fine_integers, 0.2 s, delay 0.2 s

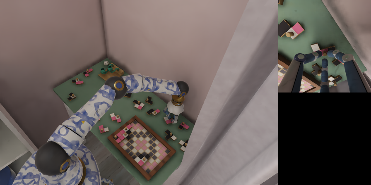R 388 -510 799, 0 1 -100, -49 -87 -1, 18, tips 0 -17 146, 15 9 146, -14 9 147. Base. Camera -230 -248 1784, 64 -7 -77, -7 -100 3
38841,-51021,79852,-30325,7938,98,1788,0,-1673,14613,1473,893,14629,-1437,881,14671,0,0,0

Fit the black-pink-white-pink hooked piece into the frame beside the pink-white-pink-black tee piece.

38892,-51041,78673,-30336,7934,73,1305,0,-1373,14613,1173,743,14629,-1137,631,14671,15,3,-2
